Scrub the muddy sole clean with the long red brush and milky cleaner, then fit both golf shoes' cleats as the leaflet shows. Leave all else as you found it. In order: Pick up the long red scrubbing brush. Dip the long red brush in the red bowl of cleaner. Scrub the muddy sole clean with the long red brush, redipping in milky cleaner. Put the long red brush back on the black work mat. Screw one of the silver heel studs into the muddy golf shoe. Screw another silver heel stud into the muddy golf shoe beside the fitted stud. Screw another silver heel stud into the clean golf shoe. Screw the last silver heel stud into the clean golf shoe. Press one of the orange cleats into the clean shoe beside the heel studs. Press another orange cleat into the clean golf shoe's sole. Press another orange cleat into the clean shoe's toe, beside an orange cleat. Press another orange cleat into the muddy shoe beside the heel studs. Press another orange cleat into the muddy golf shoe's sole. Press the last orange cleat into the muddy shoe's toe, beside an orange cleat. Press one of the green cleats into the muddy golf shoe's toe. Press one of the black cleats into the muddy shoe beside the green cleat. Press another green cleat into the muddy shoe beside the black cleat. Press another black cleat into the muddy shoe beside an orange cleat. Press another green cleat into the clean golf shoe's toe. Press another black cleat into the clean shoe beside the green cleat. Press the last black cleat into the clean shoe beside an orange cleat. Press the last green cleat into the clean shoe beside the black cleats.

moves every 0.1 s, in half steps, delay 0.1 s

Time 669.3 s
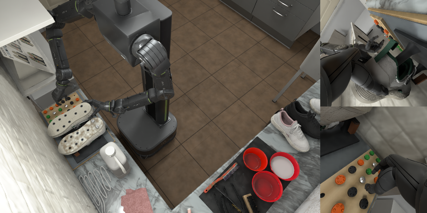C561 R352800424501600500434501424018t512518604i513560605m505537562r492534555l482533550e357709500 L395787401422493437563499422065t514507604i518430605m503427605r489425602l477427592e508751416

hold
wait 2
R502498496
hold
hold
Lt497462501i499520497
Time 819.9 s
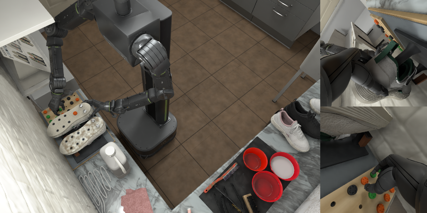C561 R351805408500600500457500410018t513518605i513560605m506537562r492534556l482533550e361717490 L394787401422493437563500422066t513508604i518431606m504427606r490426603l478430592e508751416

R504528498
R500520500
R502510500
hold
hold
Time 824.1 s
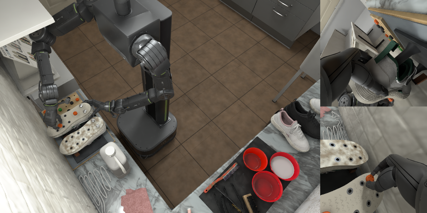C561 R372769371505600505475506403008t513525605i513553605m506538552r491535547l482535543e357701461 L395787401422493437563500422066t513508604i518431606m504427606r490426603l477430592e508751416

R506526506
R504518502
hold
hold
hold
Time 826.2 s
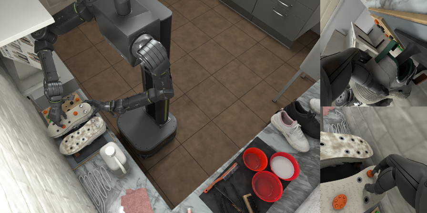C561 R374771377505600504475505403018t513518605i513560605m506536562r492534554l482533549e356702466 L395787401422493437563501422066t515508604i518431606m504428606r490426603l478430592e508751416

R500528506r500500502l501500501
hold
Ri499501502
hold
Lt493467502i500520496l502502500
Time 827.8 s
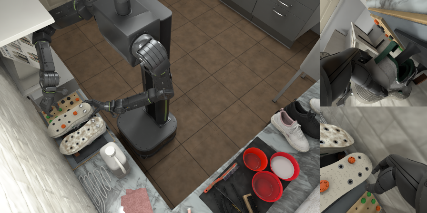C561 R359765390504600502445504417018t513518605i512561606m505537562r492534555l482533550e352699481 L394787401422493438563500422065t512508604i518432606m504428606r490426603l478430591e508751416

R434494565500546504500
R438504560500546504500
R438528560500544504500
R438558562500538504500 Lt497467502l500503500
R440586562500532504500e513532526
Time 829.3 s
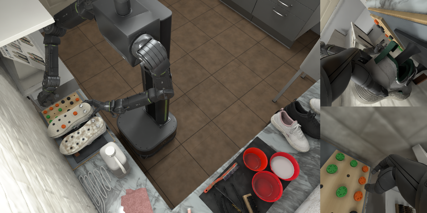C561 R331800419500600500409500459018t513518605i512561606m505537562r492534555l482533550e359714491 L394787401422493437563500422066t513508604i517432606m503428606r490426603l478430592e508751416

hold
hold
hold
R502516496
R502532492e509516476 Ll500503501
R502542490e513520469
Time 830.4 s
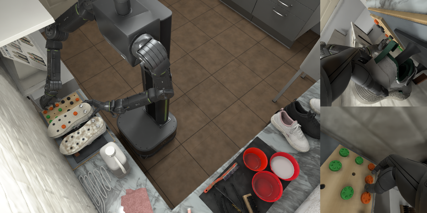C561 R330809418500600500409500459018t513518605i512561606m505537562r492534555l482533550e361718486 L395787401422493437563500422066t513508604i517432606m503428606r490426603l477430592e508750416

hold
Ri500500499
hold
Ri501499499
Rt500506500i500495500
Ri500496500
hold
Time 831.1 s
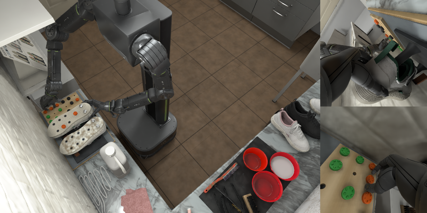C561 R330809418500600500409500459014t513520605i513558605m505537562r492534555l482533550e362718486 L395787401422493437563500422066t513508604i517432606m503428606r490426603l477430592e508750416

Rt500506500i500496500
Rt500505499i500496500
Rt500506499i500496500
Rt500503499i500499500
Rt501506499i501495499
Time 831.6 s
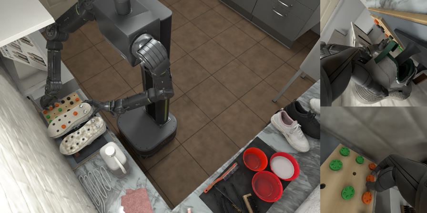C561 R330809418500600500409500459009t513524605i513555605m505537562r492534555l482533550e362718486 L395787401422493437563500422066t513508604i517432606m503428606r490426603l477430592e508750416

Rt501510497i501491497m500500498r500500498l500500498
Rt501513496i502488496m500500497
R502492500r500500497 Lm501513497l499502500
R502480500t501513496m500500497l501500498
R504456498r500500498
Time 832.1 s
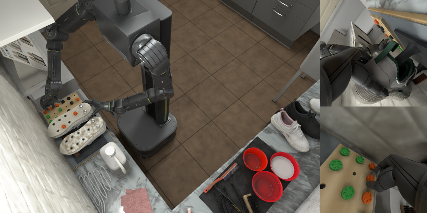C561 R331808418500600500409500459007t513525604i513554605m505537559r492534553l482533548e361718487 L395787401422493437563500422066t513508604i517432606m504428606r490426603l477430592e508750416

R506426496m500500497r500500498l500500498 Ll500503501
R512398488500496500500t501512497r500500498l500500498
R519380477500490500500e467440523
R527374463500482498500m500500498r500500498l500500498 Lt498466502l500502500
R534374453502474498500
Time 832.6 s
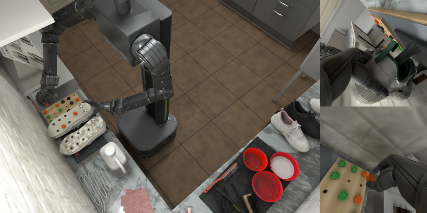C561 R333788415500600500411500455007t513526604i513554605m505537556r492534550l482533545e356708492 L394787401422493437563500422066t513508604i517432606m504428606r490426603l477430592e508750416

R540378442502468496500
R544380436502464496500m500500498r500501498l500501499
R547396430502460496500
R551420422502456496500e486462454
R557452412502454496500e494476434
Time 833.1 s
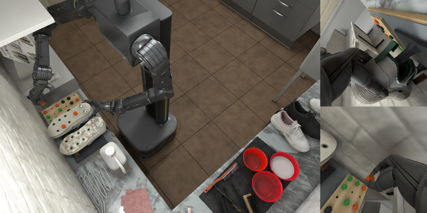C561 R342766401502600501425502434007t512526605i513554605m505537553r492535548l482534543e352699489 L394787401422493437563500422066t513508604i518432606m504428606r490426603l477430592e508751417

R560480402502454496500e501488422
R562500398502454496500e509500414
R562508396500454496500e515504411
R564512396500452498500e521504409
R564512396500452498500
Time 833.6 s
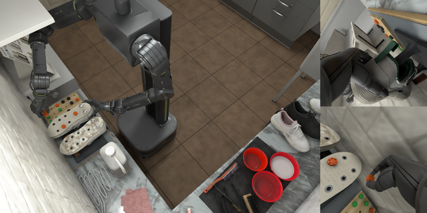C561 R354765380504600504452505413007t512526605i513554605m505537553r492535548l482534543e353698471 L395787401422493437563500422066t513508604i518432606m504428606r490426603l477430592e508751417

R558512404500456498500
R551510418500464498500
R536508443498476498500
R521504469498486498500
hold
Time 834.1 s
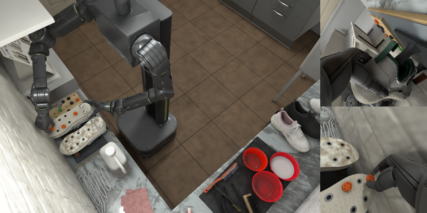C561 R364767364504600505474506404007t512526605i513554605m505537553r492535548l482534543e359699456 L395787401422493437563500422066t513508604i518432606m504428606r490426603l477430592e508751416

Rt502512497m500501499r500501499l500501499
hold
hold
R508516508502498498500
R515532515502498496500
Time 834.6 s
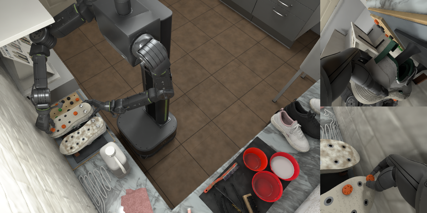C561 R364767364504600504475505403008t513526605i513554605m505538552r492535547l482535542e359699456 L395787401422493437563500422066t513508604i518432606m504428606r490426603l477430592e508751416

R517542517
R511536514502498496500t502508498i501492498r499501500
R506526508t502506498i500494498m500500501r499501501l500500501
R504516504i500494499m500500502r500500501
hold
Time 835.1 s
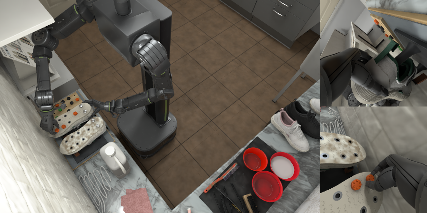C561 R366774366506600505477507403008t514525605i513554605m505538553r491536548l482535543e360703457 L395787401422493437563500422066t513508604i518432606m504428606r490426603l477430592e508750416

Rt500508498
Rt499508498i501493498
Rt499509498i501491498
Rt499510497i501490497m500500499
Rt500511497i502489497
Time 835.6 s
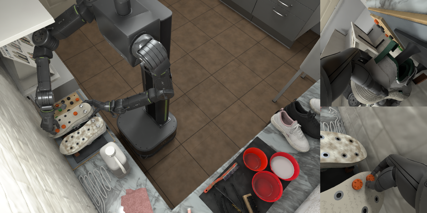C561 R366774366507600505477507403008t514525605i513554605m505538554r492536548l482535543e360703457 L395787401422493437563500422066t513508604i517432606m504428606r490426603l477430592e508751416

Rt500506499i501495499
Rt501500500i500501500m500500501
R500498502t500499500m500500501
Rt500498500i500502500
Rt500498500i500502500
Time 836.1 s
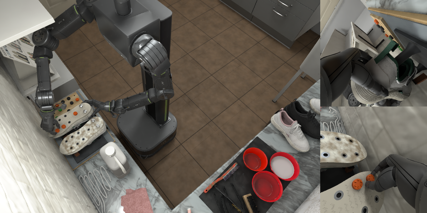C561 R366774366507600505477507403011t514523605i513556605m505538554r492536548l482535543e360703457 L395787401422493437563500422066t513508604i518432606m504428606r490426603l477430592e508751416

R502498500t500497500i500503500
R502490500t500495500i500504500m500499503r500499502l500499502
R502474500t499496500m500500505r500499504l500499503
R502466510m500500505r500499503l501498504e486478511
R505472530m500500505r500498503l500500503e481480527
R507486538m500499504r500499503l500500501e483490529
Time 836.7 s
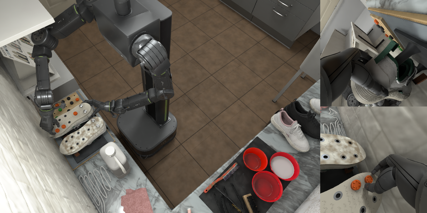C561 R366771367506600505476507403017t513519605i513560605m505537559r492534551l482534547e358701459 L395787401422493437563500422066t513508604i518432606m504428606r490426603l477430592e508750416

R507502530500500500500m500500502l500500501e491500522
R505514514m500500501r500500502l500500501
R504520506m500500501r500501502l501499503
R504524502r500500501
R504528504r500500501
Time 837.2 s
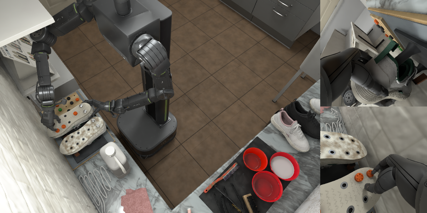C561 R367771371506600505476506403017t513518605i513561605m505536562r492534555l482533549e357701461 L395787401422493437563500422066t514508604i517432606m504428606r490426603l477430592e508750417

R502532504 Lm500513497l501503500
R500528506
hold
Ri499501501
Lt493466502i500519497r501504500
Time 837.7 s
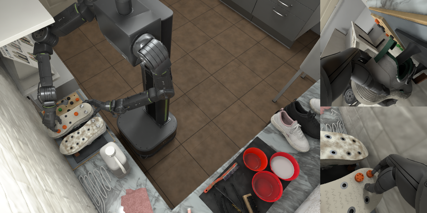C561 R368773371506600503477504403017t513518605i513560605m505536562r492533555l482533550e358703461 L395786401423493437563501423065t516508604i517431606m503428606r490427603l477432592e507750417

hold
R496518508
R494498508 Lt492466501i501520496
R493478514506502500500i499501502
R494464548504510502500
R495458584502518504500 Lt496475503i500514498m500510499r500503500
R499462620500524504500i500499499e468482609 Lt500491502i500504500m500503500r500501500l500501500
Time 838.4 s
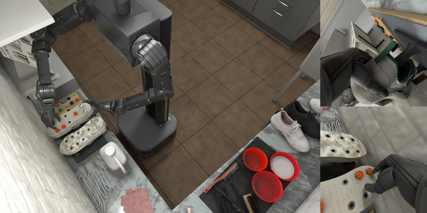C561 R366769377505600504472506404018t513518605i512562607m505536562r492533555l482533550e355700468 L394787400422493437563500422066t512508604i518432606m504428606r490426603l478430592e508751416

R501472636498528504500e475484621 Lt502500500i499499500m500499500r499500500l499500500
R501478640498528504500 Lt501501499i499498500m500499500r500499500l500499500
R501482640500528504500 Lt500501499i500498500m500498500r500498500l500498500
R501488640500530502500 Lt499502499i500498500m500498500r500497500l500497500
R501500638500530502500 L506500504t499506497i500493500m500493500r500492500l500493499
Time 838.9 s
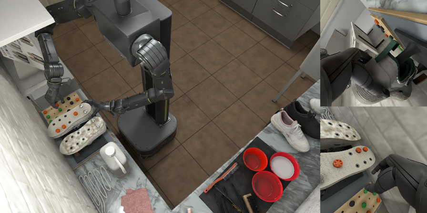C561 R366764406503600502453503412017t513518605i512561605m505536562r492533555l482533550e352698494 L394787401422493437563500422071t515511603i517429606m503426606r490425603l478428591e508751416

R507530626500528502500 L525502519t499513493i500485500m500483499r500482498l499486495
R510564610500524504500 L547504536t500515491i500475494m500478495r500485497l499481491
R515596587500520504500 L574506555t498511493r500487496
R517614571500516502500e525544527 L592506563t499504497r500492496e570474539
R514624558500514502500e524548511 L603506534500498500500t499499500m500497498l500495496
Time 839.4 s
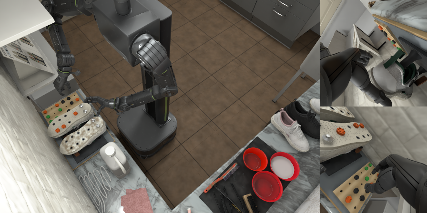C561 R367777428501600501439501421017t513518605i512561605m505536562r492533555l482533550e357703511 L405787409422493437563500422081t513526594i517404601m503403602r490405599l477408583e516748422

R510624552500512502500 L606504492t500497502
R504610540 L598500446498496500500t499497502
R499588530 L589498415498496500500t501497503l499498498
R497554516 L570498397498494500500t500496503
R498526508 L550496392t501496502
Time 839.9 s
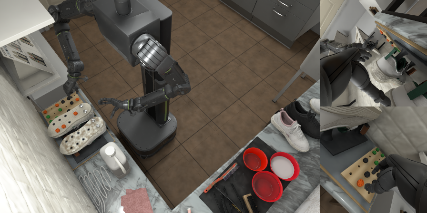C561 R368799436501600501435501424017t513518605i512561605m505536562r492533555l482533550e362712512 L424788399423494436564499423081t513522598i517403600m503402601r490402598l477406582e531742417

L506494400t499497501
L467492413
L441494428500498500500
L438494440
L450494456
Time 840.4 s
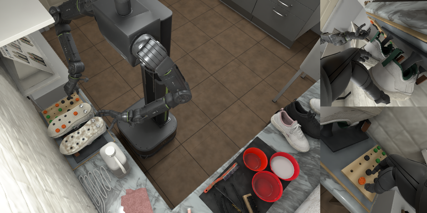C561 R367800436500600501435501424017t513518605i512561605m505536562r492533555l482533550e362712512 L419787381424493435565499424081t512519599i517403600m503402601r490402598l477407582e527745406

L467494469
L483496483
hold
hold
hold
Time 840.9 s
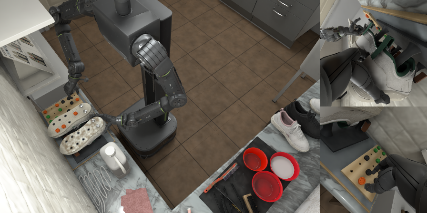C561 R368800436500600501435501424017t513518605i512561605m505536562r492533555l482533550e362712512 L414786377425494435566499425081t512519599i517403600m503402601r490402598l477406581e523746403

Lt500498501i500506503m500503502r500502502l500507505
Lt500492504i500511505m500509504r500508504l500512507
Lt500489506i500515505m500512505r500512504l500513508
Li500513503m500512503r500513503
Lt500492503i500509501m500510501r500510501l500503502
Lt500502499i500505500m500512500r500511500l500498499
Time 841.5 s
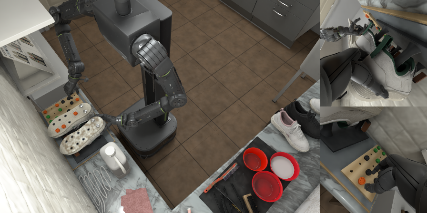C561 R367800436500600501435501424017t513518605i512561605m505536562r492533555l482533550e362712512 L414786377425494435566499425079t512509604i517420605m503416605r490416602l477419589e523746403

Li500504500m500511500r500505500
Li500504500m500505500r499500500
Li500505500m500498500
Lt500487504i500505501m500502500r500502500l500501501
Lt500474504i500511500m500507499l500502501
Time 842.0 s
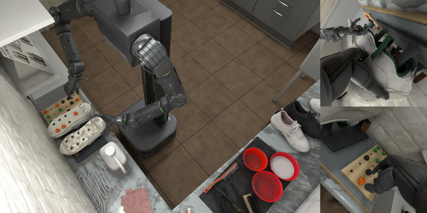C561 R367800436500600501435501424017t513518605i512561605m505536562r492533555l482533550e362712512 L414786377425494435566499424075t513511603i517426606m503422605r489420602l477418589e523746403

Lt501462503i500516499m500512499r500505500
L500498502i500517498r500506501
Lt500466501i500521497m500517498r500507501l500502501
Ll500503501
Lt499466501
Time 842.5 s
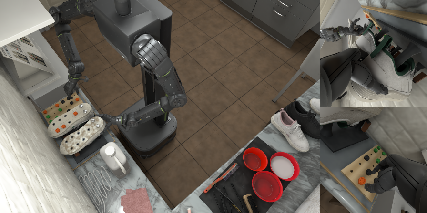C561 R367800436500600501435501424017t513518605i512561605m505536562r492533555l482533550e362712512 L414786377425494434566499425068t514506605i518428606m503423605r489421602l477421590e523746403

Li499519498
Lt498465501l500506502
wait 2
Li500519497r501505500l501503501
L502500498
hold
Lt496465501l501502501
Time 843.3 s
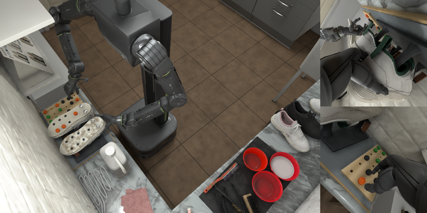C561 R367800436500600501435501424017t513518605i512561605m505536562r492533555l482533550e362712512 L414786377425493434566499425068t514506605i517428605m503423606r489422602l477423591e523746403

L502500498
hold
Lt496465501m501515498l501501500
hold
R504508498
R506526494
R508538492
R506542492 Lt495465501r501505500
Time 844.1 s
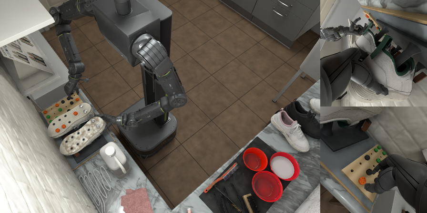C561 R368802436500600501435501424017t513518605i512561605m505536562r492533555l482533550e363714510 L414786377425493435566499424068t514506604i517428605m503423606r489422602l477422590e523746403

R504536496
R504528498e503512486
R502516500
R502508500
Lt494465501
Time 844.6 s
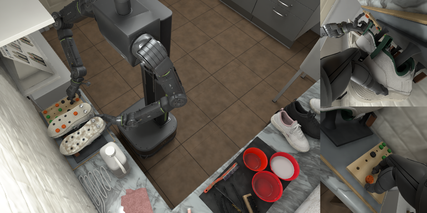C561 R368809435500600500435501424017t513518605i512561605m505536562r492533555l482533550e364717507 L414786377425493435565499424068t514506604i517428605m503423606r489422602l477421590e523746403

hold
hold
Rt499506500i500494500
hold
Rt500506500
Rt500505500i501492500
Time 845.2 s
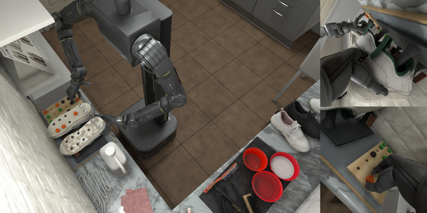C561 R368809435500600500435500424012t512523605i512559606m505536562r492533555l482533550e364717508 L414786377424493435565499424068t513506604i517428605m503423606r489422602l477421590e523746403

Rt500501500i501493500
Ri501492499
Rt500500499i501489499
Rt500503499i501494499 Lt494466501i500518498
Rt501509498i502491498m500500499l500500499
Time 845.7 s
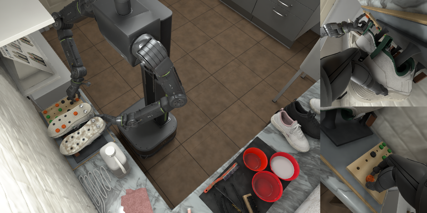C561 R368809435500600500435500424010t512523605i512554607m505536562r492533555l482533550e364717508 L414786377424493435565499424068t513506604i517428605m503423606r489422602l477421590e523746403

Rt501514497i502488496m500500497r500500498l500500498
Rt501515496i502485495
Rm500500497r500500497l501500498
R502494500m500500497l501500498
R502482500r500500498
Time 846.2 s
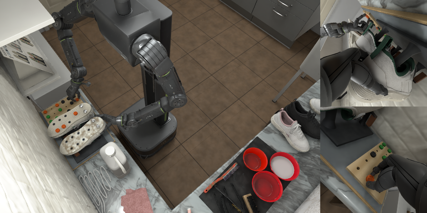C561 R368809435500600500435500424007t512525605i513553606m506537559r492533553l483533548e364717508 L414786377424493435565499424068t513506604i517428606m503423606r489422602l477421590e523746403

R502456498m500500497r500500498l500500498
R506422494
R510394488500498500500t502513496m500500497r500500498l500500498
R511376482502492500500e473440519
R511366476502482498500m500500498r500500498l500500498e470432513
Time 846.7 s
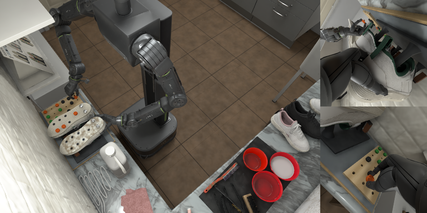C561 R369796434500600501435501424007t512525605i513553606m506537555r492533550l482533545e361710511 L414786377424493435565499424068t513506604i517428606m503423606r489422602l477421590e523746403

R511362470502474498500e470428509 Lt494467501l500501500
R514366459502468496500
R520372447502464496500t501513496m500501499r499501499l500501499
R533398427502462496500
R548432404502464496500
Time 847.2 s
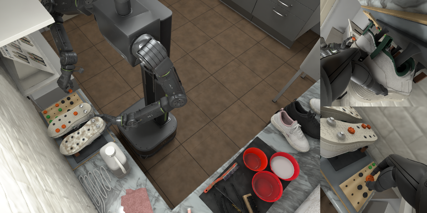C561 R372768426502600502451503413008t513525605i513553606m506537554r492534548l482533544e355697510 L414786377424493435565499424068t513506604i517428606m503423606r489422602l477421590e523746403

R560468386502466498500e478508383
R565490377502470498500r500501499l500501499e487518366
R567500375500472498500e499518358
R569504375500472498500e509518362
R569506375500472498500e517514365
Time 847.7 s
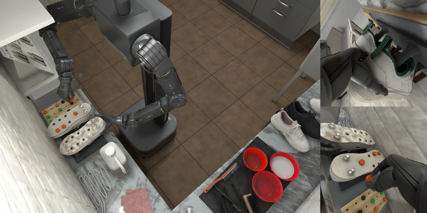C561 R384763402503600504473505404008t513525605i513553606m506538553r492535547l482535543e352700483 L414786377424493435565499424068t513506604i517428606m503423606r489422602l477421590e523746403

R569506375500472498500e527510367
R569506375500472498500r500501500
R569506375500472496500
R564504386500474498500
R552504404498478498500
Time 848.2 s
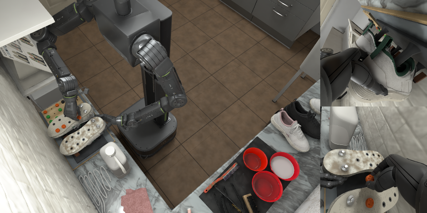C561 R398765375504600507494507400008t513525605i513553606m506538553r492535547l482535542e360702456 L414786376424493435565499424068t513506604i517428606m503423606r489422602l477421590e523746403

R537502433498486498500
R521502463
hold
hold
hold
